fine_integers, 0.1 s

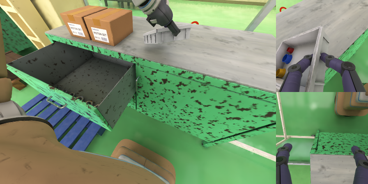R 355 -465 265, 0 0 -100, 0 100 0, 126, tips 0 -74 146, 0 74 147. L 552 76 140, 64 -45 -62, -64 -76 -11, 0, tips 0 3 144, 0 -11 148. Camera 131 31 282, 55 26 -79, 43 -90 0
35493,-46546,26510,8,-31390,-18,12610,0,-7437,14613,0,7362,14675,55178,7573,14013,24706,-9767,12554,0,0,296,14424,0,-1139,14762

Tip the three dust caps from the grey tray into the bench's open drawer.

35491,-46495,26536,9,-31409,11,12610,0,-7436,14613,0,7360,14675,52053,11543,15584,24702,-9045,12314,0,0,-1609,13324,0,2463,12265
